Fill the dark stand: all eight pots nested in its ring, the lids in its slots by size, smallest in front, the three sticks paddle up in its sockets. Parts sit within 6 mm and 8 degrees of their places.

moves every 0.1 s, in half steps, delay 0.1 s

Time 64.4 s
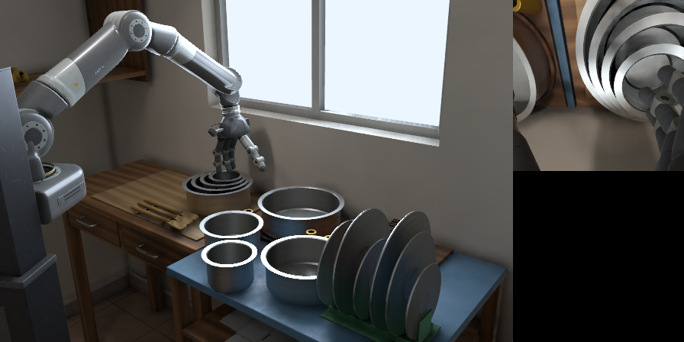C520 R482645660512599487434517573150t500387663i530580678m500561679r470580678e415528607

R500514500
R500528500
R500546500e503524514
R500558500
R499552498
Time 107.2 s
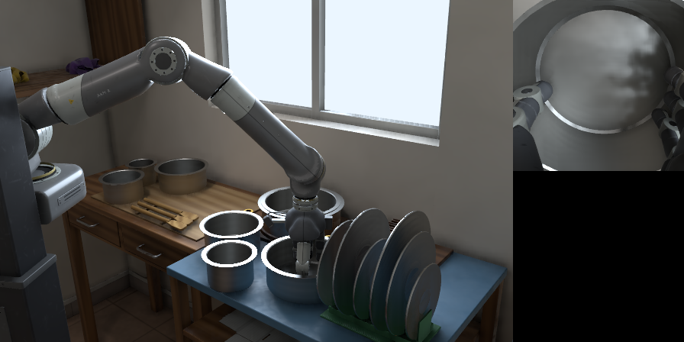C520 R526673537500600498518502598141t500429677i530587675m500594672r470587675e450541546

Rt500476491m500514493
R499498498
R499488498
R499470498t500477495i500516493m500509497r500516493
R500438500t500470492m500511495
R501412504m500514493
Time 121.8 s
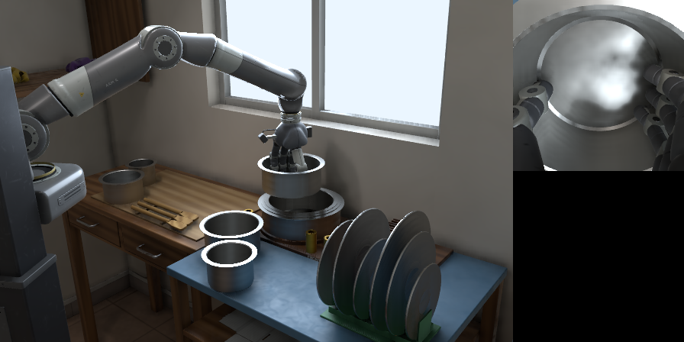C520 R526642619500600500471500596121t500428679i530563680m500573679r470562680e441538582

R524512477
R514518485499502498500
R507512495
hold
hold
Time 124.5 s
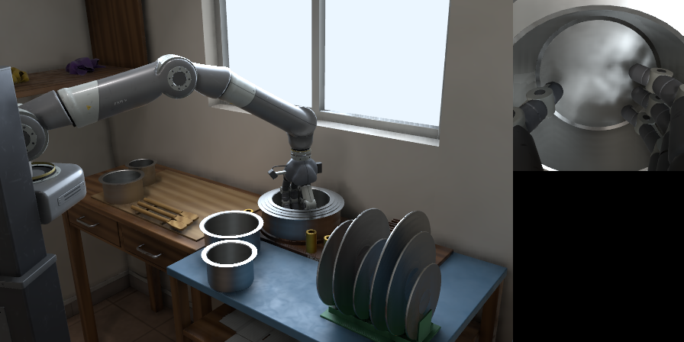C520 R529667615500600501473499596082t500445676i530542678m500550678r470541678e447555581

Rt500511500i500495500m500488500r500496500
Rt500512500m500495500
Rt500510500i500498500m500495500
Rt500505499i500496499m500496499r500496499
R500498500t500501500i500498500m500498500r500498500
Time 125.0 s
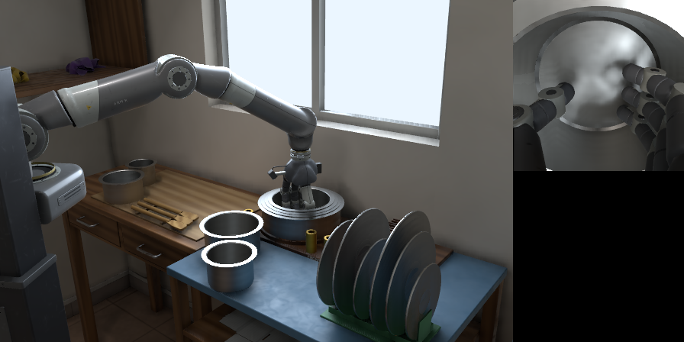C520 R529668615500600501473499596056t500459676i530536678m500538678r470536678e447555581

R500488500t500508500i500491500m500491500r500490500
R500472500t500511500i500489500m500488500r500489500
R500446500t500512500i500488500m500488500r500488500
R499422498t500512500i500490500m500488500r500494500
R492408494t500511500i500496500m500495500r500495500
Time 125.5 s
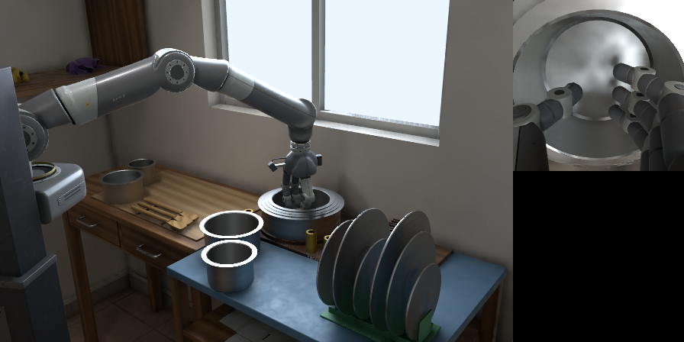C520 R529656615500600501473499596031t500471676i530523678m500525678r470524678e445548580

R482408491t500505500i500497500m500495500r500496500
R458434479498502501500t500504500i500498500m500497500
R435468466496502499500t500505498i500496499m500496499r500497499
R414490456494502500500t500501500i500501500m500499500r500499500
R407496452494504500500t500505498i500498499m500497499r500497499e444420492
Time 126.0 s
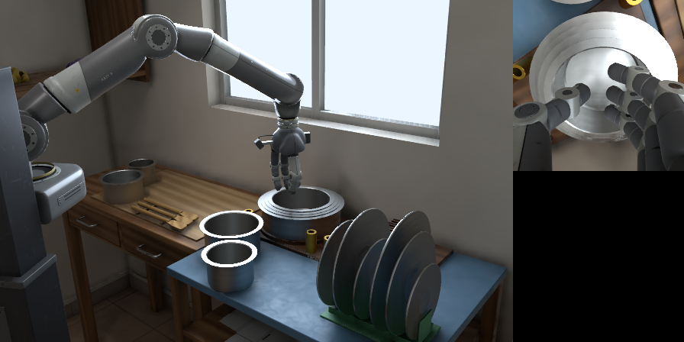C520 R516642608501600499474502597017t500479675i530519677m500519678r470519678e435525577

R404500451t500498501i500501501m500501501r500501501e444428490
R404500449494502502500t500503500i500498500m500499500r500499500e447434487
R403500447494504500500t500506498i500496499m500497499r500497499
R404500449494504500500t500499501i500501500m500501500r500501500
R409510454494502502500m500501500
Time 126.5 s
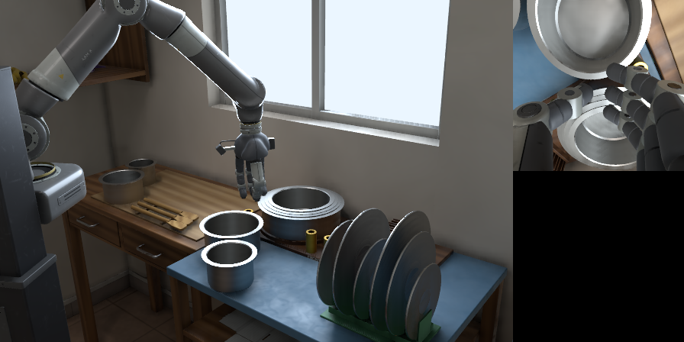C520 R490642594502600495478506597012t500482674i530517677m500518677r470517677e419506573

R422526460494502502500i500502501r500502501
R446538473496502501500
R474536488
R492524496
hold
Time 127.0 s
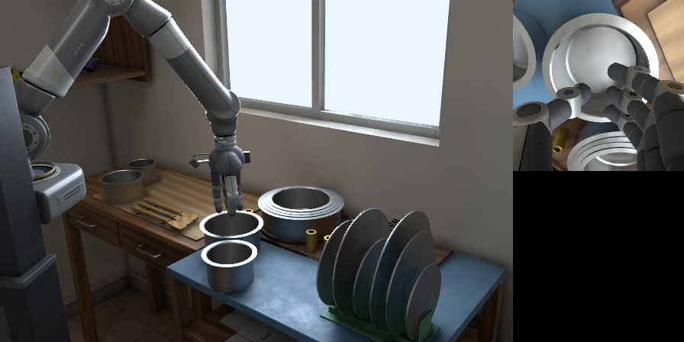C520 R477650588502600492479508597017t500479676i530519678m500519678r470520678e416504573

hold
Rt500497500i500499500m500498500r500499500
Rt500483500i500485494m500485494r500485494
hold
Rt500482500i500486494m500486494r500486494
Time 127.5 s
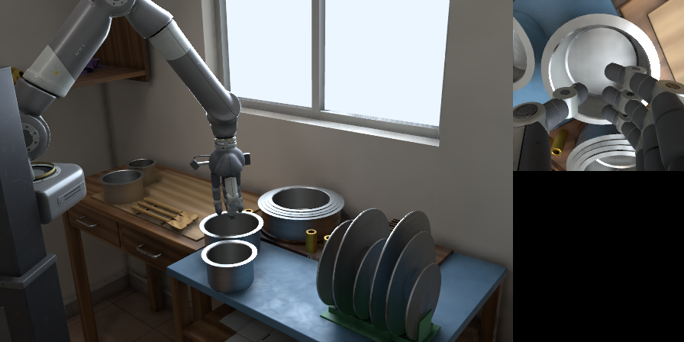C520 R477650588502600492478508597018t500465676i530507673m500506673r470507673e417504573

Rt500484500i500486493m500486493r500486493
Ri500487493m500488493r500487493
Ri500488492m500491494r500488492
Ri500492494m500495495r500492494
Ri500494495m500497496r500494495
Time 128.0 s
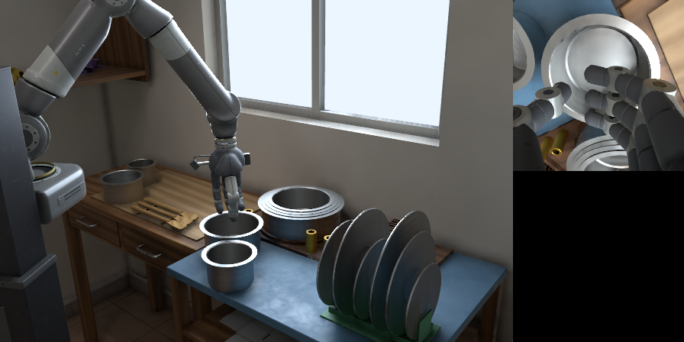C520 R477650588502600492478508597017t500452676i530491664m500493664r470491664e417504573

Ri500496495r500496495
Ri500497495r500497495
Ri500498496r500498496
Ri500498496r500498496
R500502500i500498496r500498496
R502514499i500498496r500498496
R502530499i500499496r500498496
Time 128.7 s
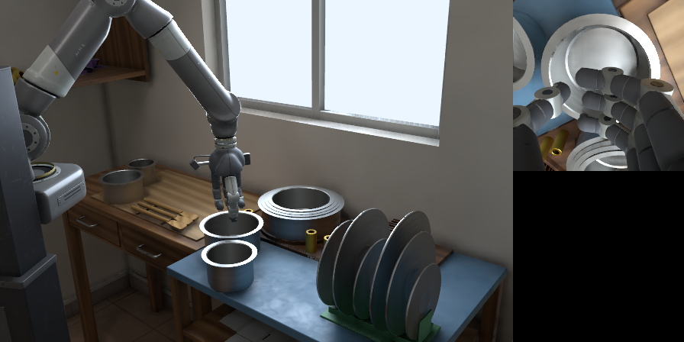C520 R477650588502600492478508597016t500452676i530485655m500491662r470485655e417505573

R500552500
R501568502
R500576500499502498500
R500572500
R500556500
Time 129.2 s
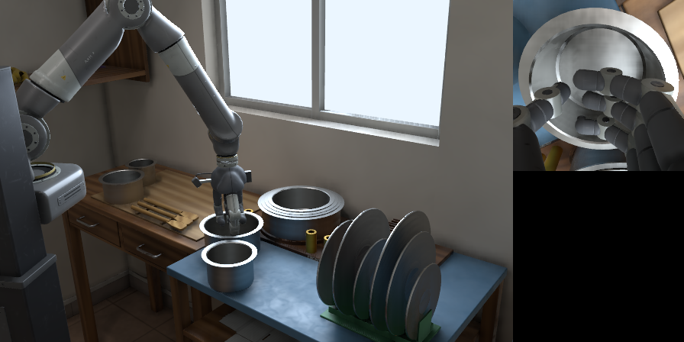C520 R478667588502600492479509597016t500452676i530484651m500491662r470484652e427516578

R500536500
R500518500500500500500
hold
hold
hold
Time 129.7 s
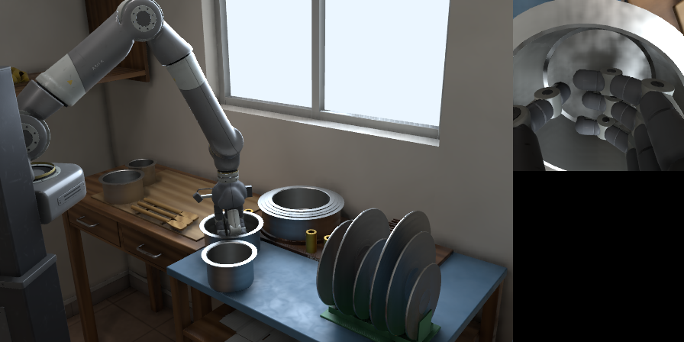C520 R478674588502600491479509597016t500452676i530484651m500491662r470484652e429519579

Rt500481499i500509508r500510508
Ri500511509r500511509
Rt500483500i500511509r500511509
Rt500488500i500512508r500512508
Rt500488500i500513508r500513508
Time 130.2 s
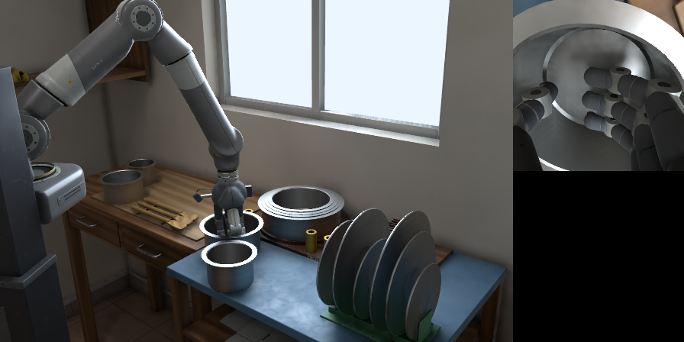C520 R478674588502600491479509597034t500433676i530497662m500491662r470496662e429519579

Rt500486498i500513507r500513507
Rt500482496i500513507r500513507
Rt500478494i500514507r500513507
Rt500476493i500514506r500514507
Ri500514506r500514507
Rt500476493i500514506r500514506
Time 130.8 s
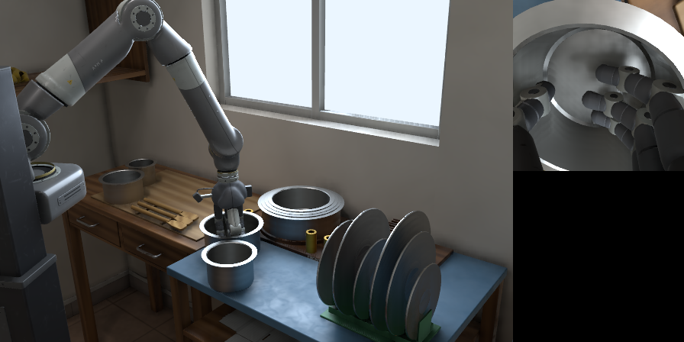C520 R478674588502600491479509597036t500432677i530508673m500491662r470504672e429519580

hold
R499498498
R499486498
R500468500
R501438502
R501414502
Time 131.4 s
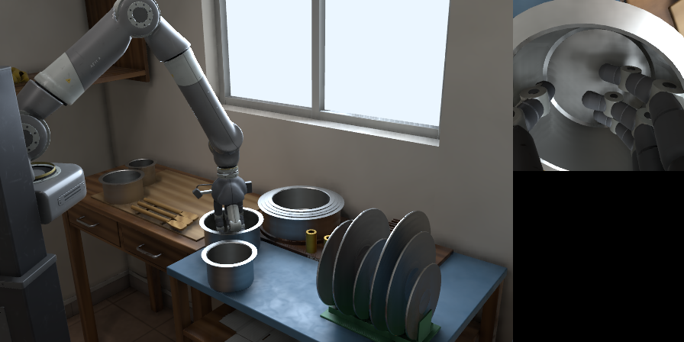C520 R478667588502600492479509597036t500432677i530509674m500491662r470505673e426515578

R508400506
R521398512
R545412524500498500500
R566432536
R582458547498498501500
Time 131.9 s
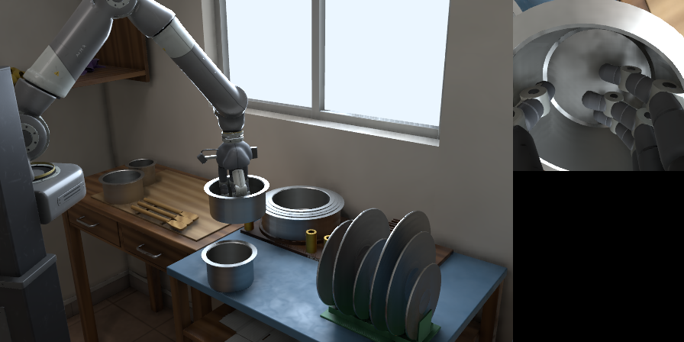C520 R487643593502600492478508597036t500432677i530509674m500491662r470505673e418506574

R593480552498498501500
R595494551500498500500
R595498551500498500500
R593500552499496498500
R591500555
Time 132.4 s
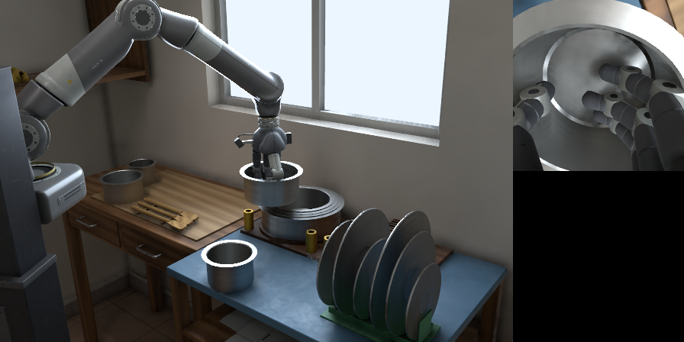C520 R512641607501600490476510597036t500432677i530509674m500491662r470505673e432523581

R585500548501498497500
R576504541501498497500
R554512527
R529518517
R511512507
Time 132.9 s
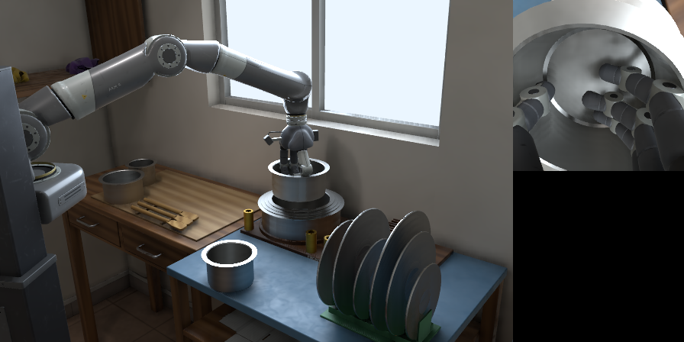C520 R529644617501600490475510596036t500432677i530509674m500491662r470505673e442545585

hold
R500496500
hold
R500498500
R500508500
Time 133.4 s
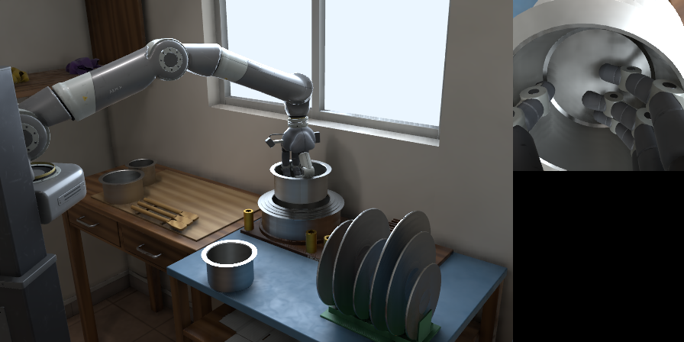C520 R529645617502600491475509596036t500432677i530509674m500491662r470505673e442545585

R500524500502500499500
R500546500
R500564500
R501572502
R501566502
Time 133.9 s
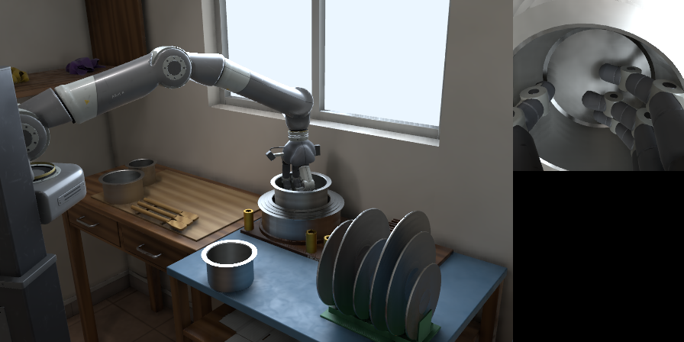C520 R530659617502600491475509596036t500432677i530509674m500491662r470505673e444552586

R500548500
R497528499
R500510500
R500502500
hold
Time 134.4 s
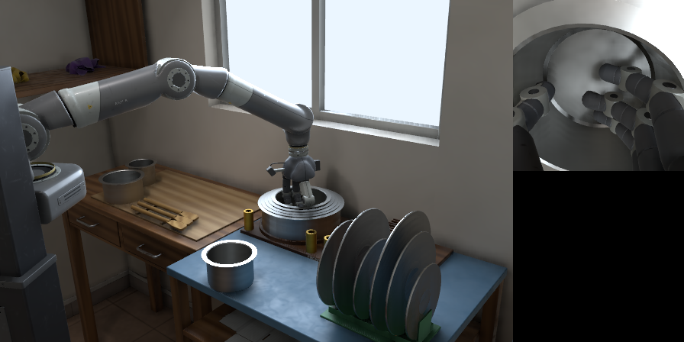C520 R530667617503600492475509596036t500432677i530509674m500491662r470505673e445557586

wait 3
Rt500519500i500486493r500488493
Rt500521500r500487492
Ri500488494r500489494
R497502499i500495497r500494497
hold
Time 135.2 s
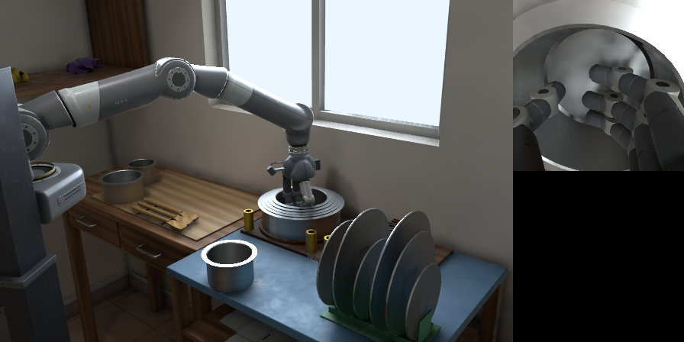C520 R530666617503600492475509596018t500450677i530496668m500491662r470493666e445557586

hold
hold
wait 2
R500488500
R500474500
R500452500
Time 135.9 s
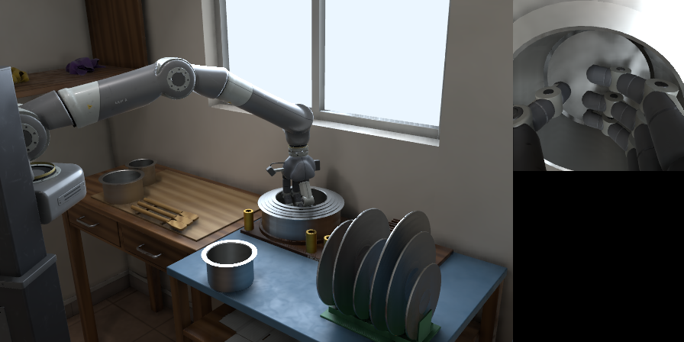C520 R530665617503600492475509596015t500452677i530496667m500491662r470491665e445555586

R498434501
R500422500
R500426500
R500446500
R500468500
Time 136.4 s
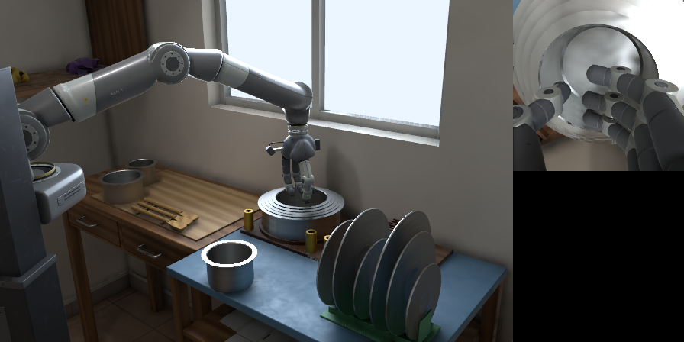C520 R530647617503600492475509596015t500452677i530496667m500491662r470491665e442545585

R500484500
hold
hold
hold
R485500505500496500500t500507498i500541511m500544516r500542513
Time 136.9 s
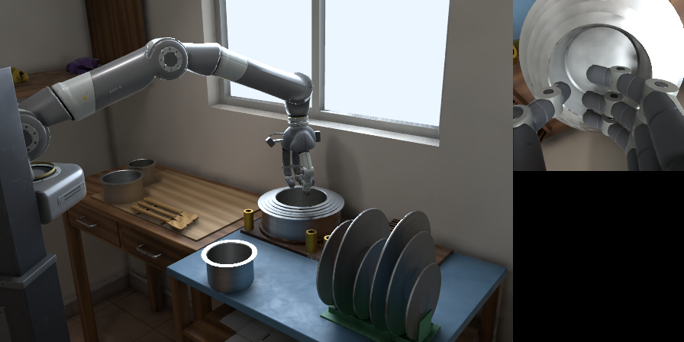C520 R530644617503600492475509596015t500452677i530496667m500491662r470491665e442544585

R469500513501494502500t500499498i500550511m500554516r500550513
R448498527500488500500t500489499i500544509r500554510
R428498536500484500500t500479500i500535502m500537503r500534503
R411498542501482502500t500477500i500532500m500535500r500534500
R405498544501480502500t500474500i500528499m500535500r500531499
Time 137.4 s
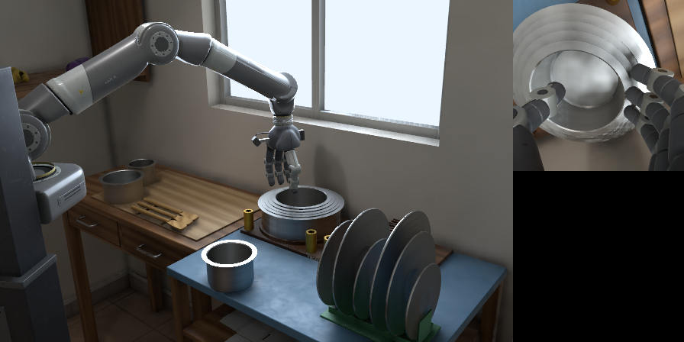C520 R514644625503600493463508593096t500438676i530558679m500558679r470556679e434532588

R404498547500478500500t500482500i500521499m500523499r500524499
R404498547500480500500t500487500i500513499r500513499
R402498547501480502500t500491499
R402498547501478502500e452466519
R404498547501478502500t500497500
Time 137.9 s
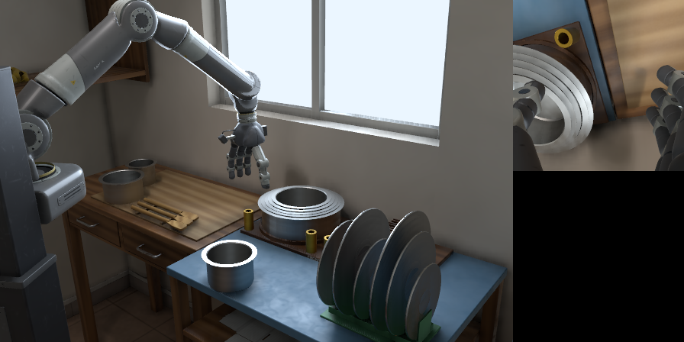C520 R487644637504600494445507583139t500418676i530580678m500580678r470580678e420518592

R404498547501480502500t500499500
R404498547501480502500t500501500
R403498545499480503500
R402498547501480502500
R404498547501478502500
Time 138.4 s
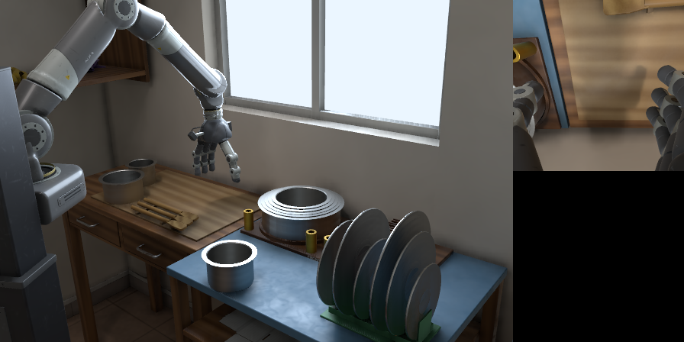C520 R460643650505600495430506571139t500418676i530580678m500580678r470580678e408511595

R406498546501478502500
R404500547501480502500
R402500547501480502500
R402498547501478502500
R404498547500480500500
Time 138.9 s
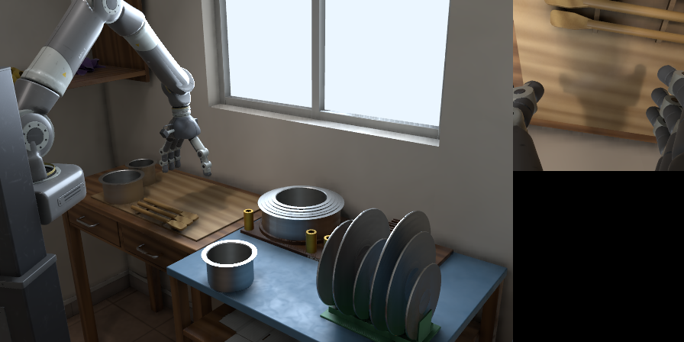C520 R434643663504600497417505555139t500418676i530580678m500580678r470580678e398508599

R404498547501480502500
R402498547501478502500
R406498546501478502500
R404498547501480502500
R406500546501480502500
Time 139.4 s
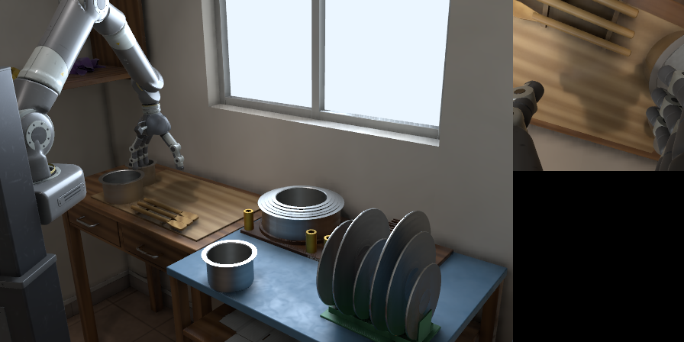C520 R407643676504600498408505538139t500418676i530580678m500580678r470580678e388508605

R417500540503478501500
R430502531502480499500
R445508526500486500500
R453514523501492502500
R469520515
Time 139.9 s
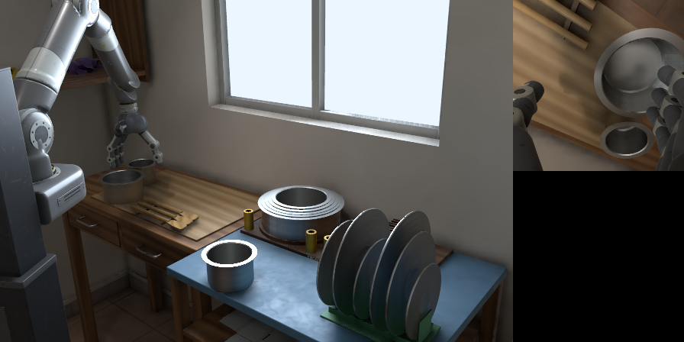C520 R389644685504600499403504523139t500418676i530580678m500580678r470580678e382511610

R486522507
R494516502
hold
hold
hold
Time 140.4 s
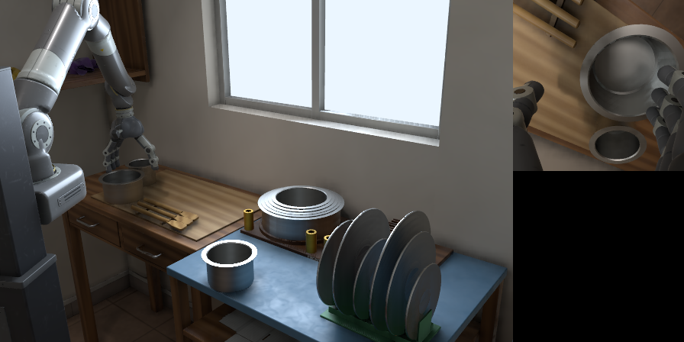C520 R387648686504600499403504523139t500418676i530580678m500580678r470580678e381513612

Rt500500503i500495500m500494500r500496500
Rt500494500m500484503
Rt500487495m500484503r500496500
Rt500482492i500498500m500484502r500497500
Rt500485492m500484501
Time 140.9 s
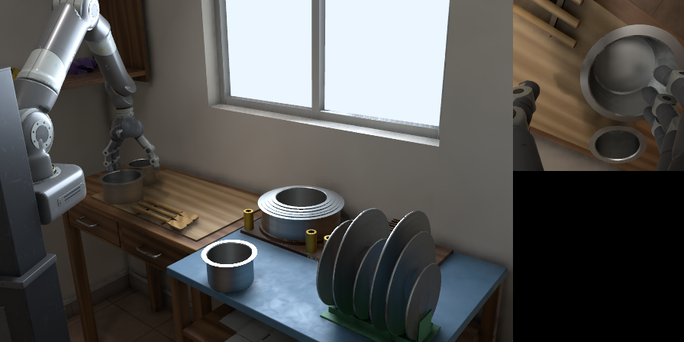C520 R387648686504600499403504523133t500407674i530575678m500563681r470575678e381513612

Rt500490495m500484501
Rt500494497m500484500
Rm500484499
Rt500497499m500484499
Rt500497499m500486499
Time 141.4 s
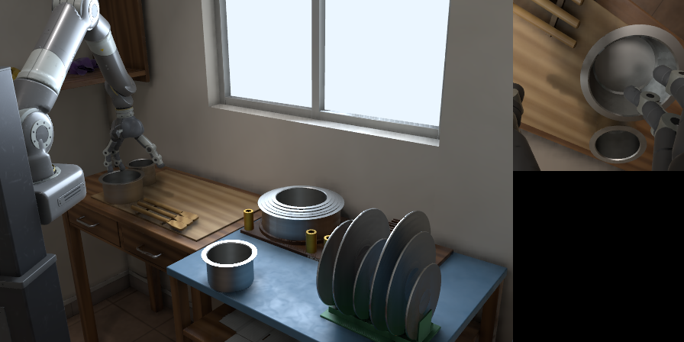C520 R387648686504600499403504523120t500396668i530575678m500539681r470574678e381513612

Rt500497498m500487499
Rt500496498m500488499
R500502500t500496498m500488499
R500510500m500488498
R501522502499500498500t500497498m500491498
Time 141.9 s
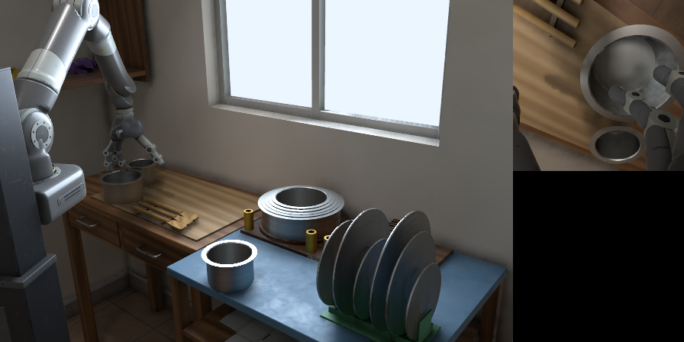C520 R387649686504600499403504523106t500390665i530575678m500520679r470574678e381513613

R501540502t500496498
R500556500t500496498
R500562500t500496497m500499500
R500560500500500500500
R499546498
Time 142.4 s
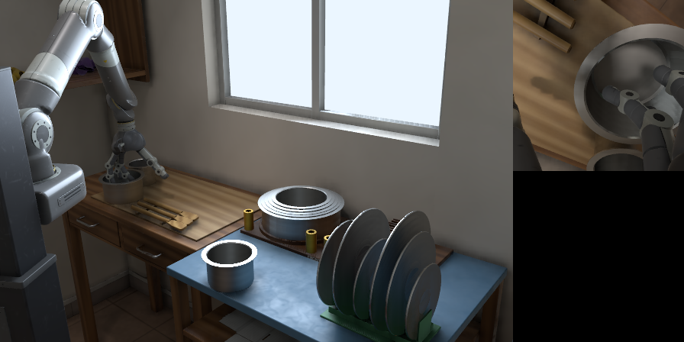C520 R387663686504600499403505523106t500385662i530575678m500515678r470574678e382522619

R499528498
R500512500
hold
hold
hold
Ri500503501m500485494r500503501
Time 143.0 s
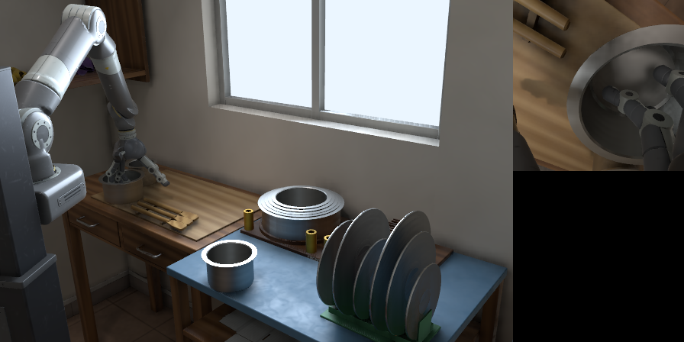C520 R387667686505600499403505523107t500384662i530575678m500515678r470574678e382524621

Ri500513497r500513497
Ri500516495m500486493r500516495
Ri500516495m500486493r500516495
Ri500516494m500487492r500516494
Ri500514494m500487492r500515493
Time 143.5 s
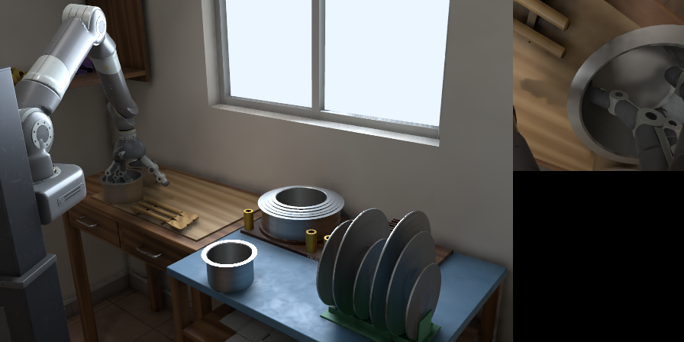C520 R387667686504600499403505523087t500384662i530592674m500495669r470592674e382524621

Ri500512494m500488491r500514493
Ri500513493m500488491r500515492
Ri500515492r500515492
Ri500515492r500515492
Rt500499499i500515491r500515491
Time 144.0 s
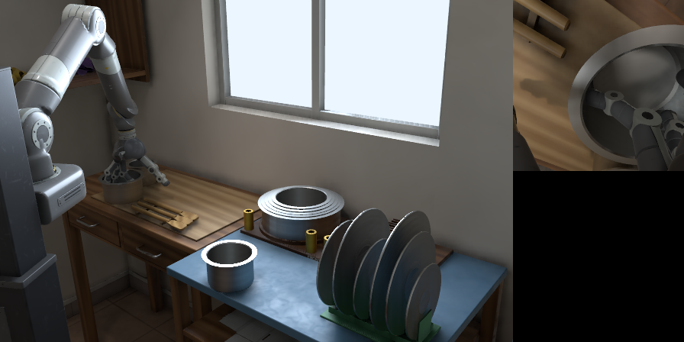C520 R387667686505600499403505523086t500384661i530600671m500493668r470599671e382524621

Rt500498499i500515491r500515491
R500498500
R500486500
R500470500
R500440500
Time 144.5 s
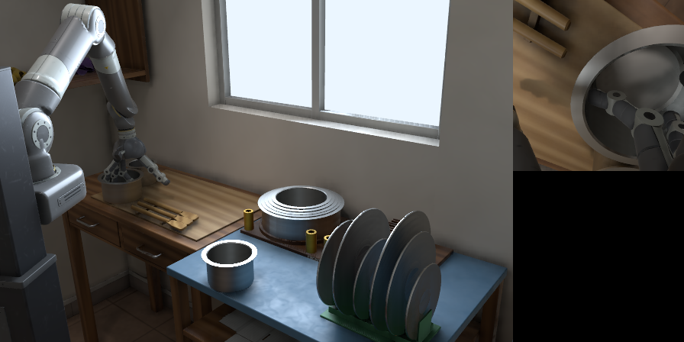C520 R387665686505600499403505523091t500382660i530603669m500496669r470601670e381522620

R502412499
R511398494
R523400486
R543416476498504501500
R558438467498508501500
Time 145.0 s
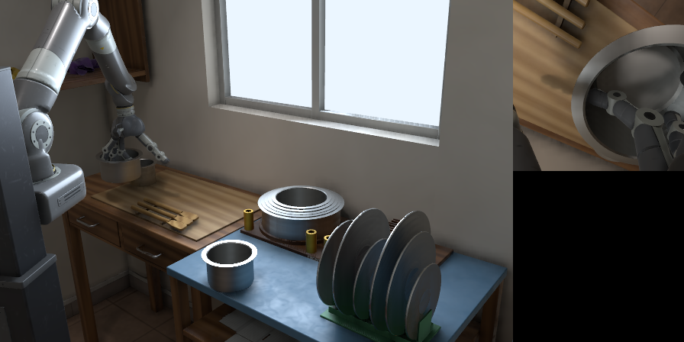C520 R390641684505600499403505523091t500382660i530603669m500496669r470602670e382508607

R573464459498516501500
R581480454500524500500
R590492449500526500500
R594496448498522501500
R596498447498520501500
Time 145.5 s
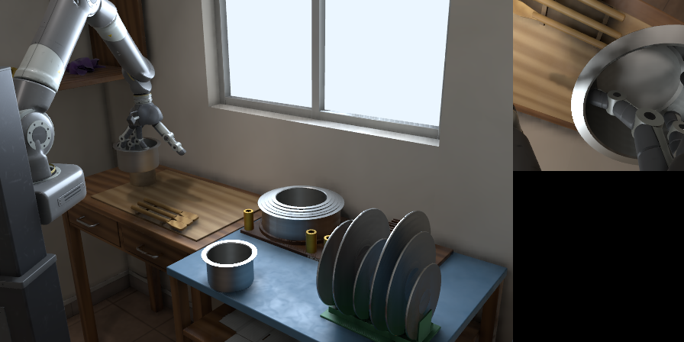C520 R412634672505600498409506541091t500382660i530603669m500496669r470602670e389503598

R593500446500520500500
R593500446500520500500
R593498446500520500500
R594498448500520500500
R596498447500520500500
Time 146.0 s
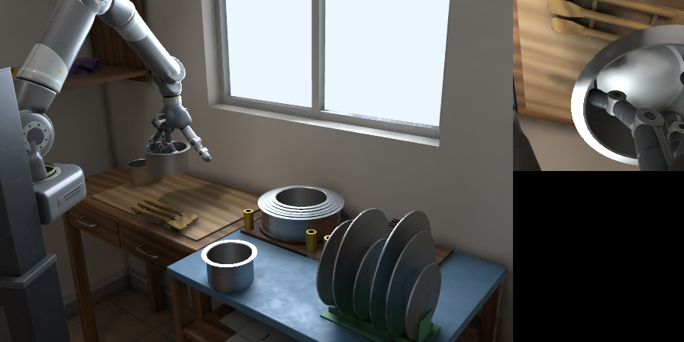C520 R438634657505600496418506557091t500382660i530603669m500496669r470602670e398503592

R593498446500520500500
R593498446500520500500e530510489
R594496448499520498500e531512491
R594498448499520498500e536514489
R595500445500520500500
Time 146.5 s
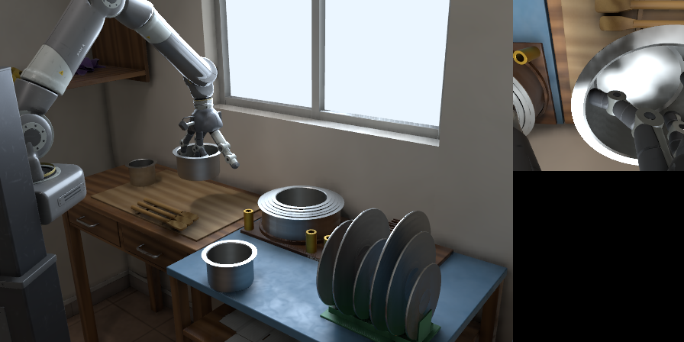C520 R464634642504600495431507572091t500382660i530603669m500496669r470602670e407506589

R593498446500518500500
R593498446500518500500
R594498448499520498500
R593498446499520498500
R593498446500520500500
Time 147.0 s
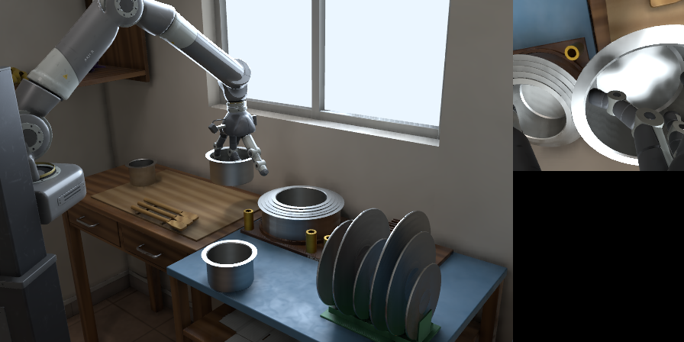C520 R490634628503600493445508583091t500382660i530603669m500496669r470602670e419513585

R593498446502520499500
R594498448501520497500
R594498448499520498500
R592498448500518500500
R583498452500516500500
